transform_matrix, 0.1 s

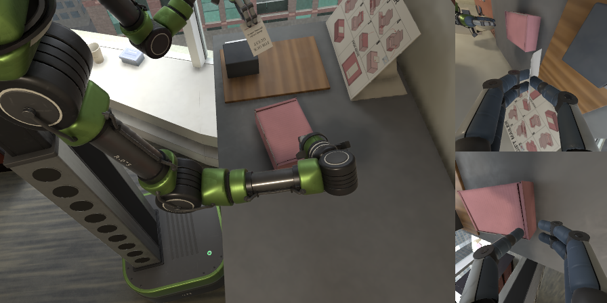R 525 -170 936, -2 37 -93, 5 -93 -37, 23, tips 0 -20 146, 12 20 146, -12 19 146. L 504 340 1020, 27 -76 -59, -6 60 -80, 0, tips 0 5 144, 12 -8 146, -12 -7 147. Base. Camera 305 -640 1789, 2 55 -84, 97 -21 -11
right matrix: 0.999 0.046 -0.020 0.525 0.050 -0.927 0.373 -0.170 -0.001 -0.373 -0.928 0.936; gripper: 0.023; thumb: 0.000 -0.020 0.146; index: 0.012 0.020 0.146; middle: -0.012 0.019 0.146
left matrix: -0.960 -0.056 0.274 0.504 -0.251 0.604 -0.756 0.340 -0.123 -0.795 -0.594 1.020; gripper: 0.000; thumb: 0.000 0.005 0.144; index: 0.012 -0.008 0.146; middle: -0.012 -0.007 0.147
base: 0.000 0.000 0.000

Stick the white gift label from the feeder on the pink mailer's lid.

right matrix: 0.999 0.046 -0.019 0.525 0.050 -0.926 0.373 -0.170 0.000 -0.374 -0.928 0.936; gripper: 0.022; thumb: 0.000 -0.020 0.145
left matrix: -0.899 -0.154 0.410 0.515 -0.415 0.599 -0.685 0.283 -0.140 -0.786 -0.602 1.031; thumb: 0.000 -0.005 0.140; index: 0.012 0.002 0.142; middle: -0.012 0.004 0.142
